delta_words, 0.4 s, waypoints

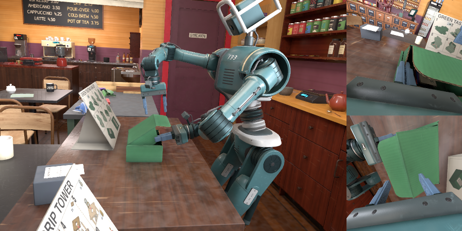R -64 262 1160, 15 99 4, -98 15 -11, 75. L -46 360 1054, -96 24 -14, -16 -5 99, 2. Base. Camera 462, 1 24 97, 100 -6 0

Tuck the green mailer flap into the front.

R right 5 down 32 near 26 tipaway 0 L right 0 tipaway 0 close 2 B500500500
